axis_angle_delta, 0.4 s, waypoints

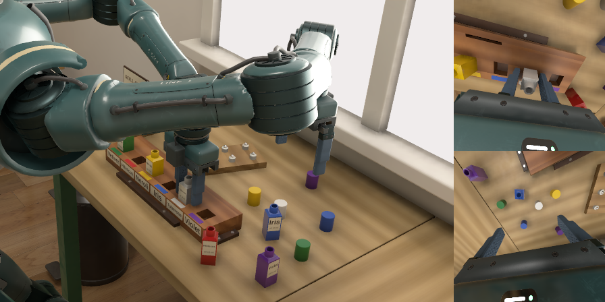R 491 -283 163, 0 0 -100, 16 99 0, 110. L 346 -150 51, 1 0 -100, 1 -100 0, 39. Base. Camera -242 -943 699, 57 67 -49, 79 -61 7

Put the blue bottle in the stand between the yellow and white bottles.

right position: 0.0 0.0 0.1; gripper: 7.0
left position: 0.0 0.0 1.0; rotation: 0.32 -0.93 0.18 0.1; gripper: 4.0
base: 0.0 0.0 0.0
